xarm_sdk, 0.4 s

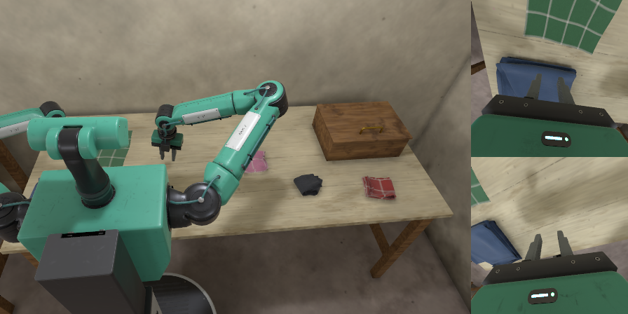R 444 -121 215, 1 9 -100, -19 -98 -10, 33. L 537 280 174, 0 -1 -100, 0 -100 1, 33. Base. Camera -442 -264 1169, 67 -10 -74, -11 -99 3
right.set_servo_cartesian([443.5, -120.9, 214.7, -174.5, 0.2, -11.0])
right.set_gripper_position(255)
left.set_servo_cartesian([537.3, 279.7, 173.9, 179.5, -0.1, 0.1])
left.set_gripper_position(256)
base.move(0.0, 0.0, 0.0)

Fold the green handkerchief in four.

right.set_servo_cartesian([471.6, -63.5, 198.7, -175.9, 0.2, -9.1])
right.set_gripper_position(232)
left.set_servo_cartesian([551.1, 303.9, 164.0, 179.6, -0.1, -0.6])
left.set_gripper_position(233)
base.move(0.0, 0.1, 0.0)
